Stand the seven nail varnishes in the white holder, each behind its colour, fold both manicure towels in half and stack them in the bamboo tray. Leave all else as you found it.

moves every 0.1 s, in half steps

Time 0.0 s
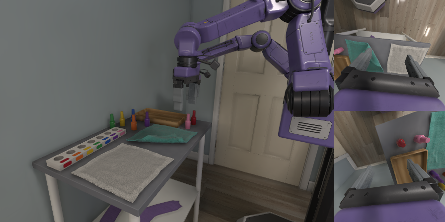C517 R540562519500600500447500415094e620484509 L518543407500600500447500415094e598462408

hold
R504500501500498500500
R513498502500494500494
R528494505500484500500
R545492509500474500494
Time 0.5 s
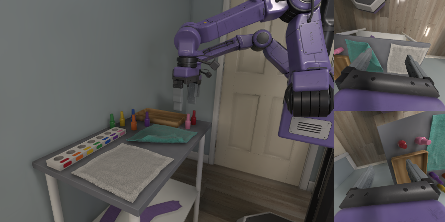C517 R541562520500600500449500414088e622482510 L518543407500600500447500415094e598462408

R560490512500466500500
R569488513500462500494
R573488514500460500500
R575488515500458500495
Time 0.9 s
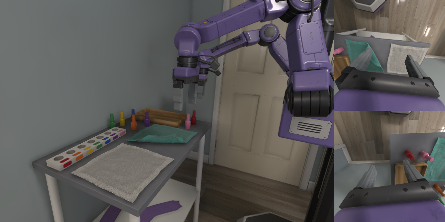C517 R554560522500600500472500404076e632475514 L518543407500600500447500415094e598462408

R576488516501458498500
R576488516501458498494
R576488516499458497500
R575488515499458497494
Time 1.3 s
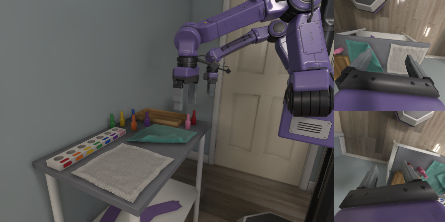C517 R566558525499600500495500400065e645470519 L518543407500600500447500415094e598462408

R575488515501458498500
R577488514501458498494e580498535
R577488514500458500500e582504537
R576488516498458499494e582508537
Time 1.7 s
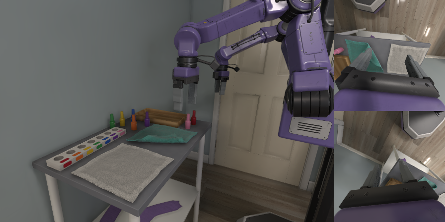C517 R582556527499600500526500403053e660469526 L518543407500600500447500415094e598462408

R575488518499458497500e581512534
R576488516501458498494e586528544
R575488515501458498500e591546555
R575488515501458498496e592562560
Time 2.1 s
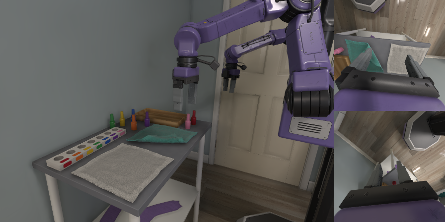C517 R596554530499600500551500414041e677474534 L518543407500600500447500415094e598462408

R574488516499460497500e585582568
R569488516499462497500e576598569
R554492513501470498500e558592557
R536494510501480498500e536570536
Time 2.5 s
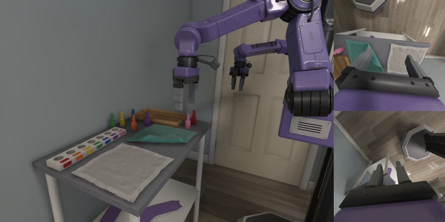C517 R608551533499600500571500429037e691490546 L518543407500600500447500415094e598462408

R520498506501488498500
R509498504501496498497
R503500502501500498497
hold
